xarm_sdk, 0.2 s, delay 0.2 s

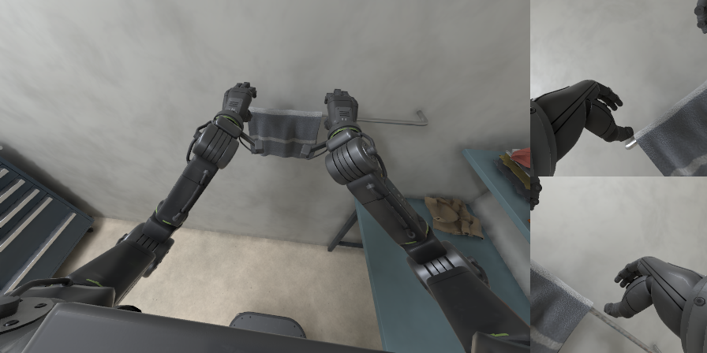R 588 -96 1328, 81 2 -59, 59 2 81, 40, tips 12 13 105, 18 66 105, 3 66 105, -10 66 102, -23 68 92. L 596 106 1327, 81 -8 -58, -58 7 -81, 40, tips 12 -13 104, 18 -65 105, 4 -66 105, -11 -66 102, -23 -68 92. Base. Head 7 50. Camera 130 10 1605, 63 8 -77, 12 -99 0
right.set_servo_cartesian([588.4, -95.8, 1327.6, 125.9, 0.0, 91.7])
right.set_gripper_position(418)
right.move_thumb(12.0, 13.4, 104.6)
right.move_index(17.9, 65.6, 105.2)
right.move_middle(3.0, 65.8, 105.3)
right.move_ring(-10.4, 66.2, 102.4)
right.move_little(-23.1, 67.5, 91.7)
left.set_servo_cartesian([596.2, 105.6, 1327.4, -125.8, 0.3, -96.2])
left.set_gripper_position(422)
left.move_thumb(12.5, -13.0, 104.5)
left.move_index(17.6, -65.4, 105.3)
left.move_middle(3.5, -65.9, 105.2)
left.move_ring(-10.9, -65.6, 101.9)
left.move_little(-23.2, -68.1, 92.2)
base.move(0.0, 0.0, 0.0)
head.move(7.0, 50.4)

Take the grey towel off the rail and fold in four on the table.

right.set_servo_cartesian([588.8, -96.6, 1327.3, 125.9, -0.1, 91.8])
right.set_gripper_position(421)
right.move_thumb(12.1, 13.2, 104.6)
right.move_index(17.9, 65.8, 105.2)
right.move_middle(3.0, 65.8, 105.2)
right.move_ring(-10.3, 66.4, 102.4)
right.move_little(-23.1, 68.3, 91.7)
left.set_servo_cartesian([596.7, 104.9, 1327.2, -125.8, 0.3, -96.1])
left.set_gripper_position(426)
left.move_thumb(12.6, -12.8, 104.5)
left.move_index(17.6, -66.1, 105.3)
left.move_middle(3.6, -66.0, 105.2)
left.move_ring(-10.9, -65.8, 101.9)
left.move_little(-23.2, -68.3, 92.2)
base.move(-2.2, -0.3, 1.0)
